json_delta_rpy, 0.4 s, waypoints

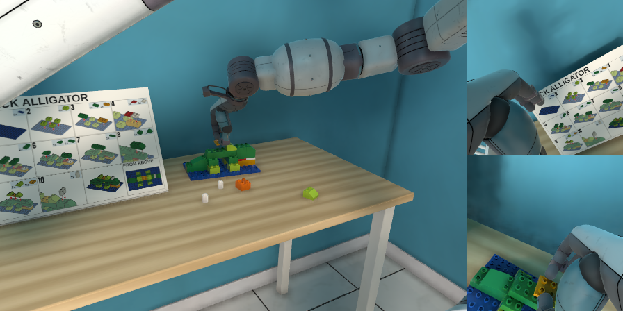R 754 -67 829, 1 3 -100, 97 -25 0, 13, tips 24 34 134, 26 80 136, 8 55 78. L 637 451 1132, 0 0 -100, -100 0 0, 119, tips 21 14 152, 30 -130 154, 6 -130 154. Base. Camera -151 461 1199, 78 -50 -37, -53 -85 1

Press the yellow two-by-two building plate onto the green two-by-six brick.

{"right": {"position": {"x": -1.1, "y": -0.2, "z": -13.8}, "rotation": {"roll": 2.0, "pitch": -0.7, "yaw": -1.1}, "grip": 0.00, "thumb": {"thumb_x": 0.5, "thumb_y": 8.4, "thumb_z": -3.1}, "index": {"index_x": 1.2, "index_y": -8.9, "index_z": -3.6}, "middle": {"middle_x": 0.0, "middle_y": 0.0, "middle_z": 0.7}}, "left": {"position": {"x": -0.2, "y": 0.1, "z": -0.2}, "rotation": {"roll": -0.2, "pitch": 0.0, "yaw": 0.0}}, "base": {"forward": 0.0, "left": -0.1, "turn_left": 0.0}}
